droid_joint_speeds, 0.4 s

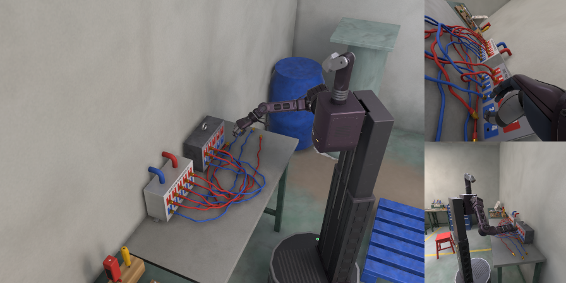R joints -27 47 20 99 88 -34 -64, 400 -401 133, 41 -7 -91, 80 51 33, 26, tips 13 20 104, 20 58 105, 5 58 105, -8 34 55, -18 33 50. Torso joints 816. Base. Camera 683 1366 1508, -6 -78 -62, -99 10 -3

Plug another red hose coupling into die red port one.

[0.69, -0.17, -0.38, -0.77, 0.19, -0.11, -0.59, 0.68, 0.000, 0.000, 0.000, 0.000, 0.000, 0.000, 0.000, 0.000, 0.000, 0.000, 0.000, 0.000, 0.000, 0.000, 0.000, 0.000, 0.000, 0.000, 0.000]
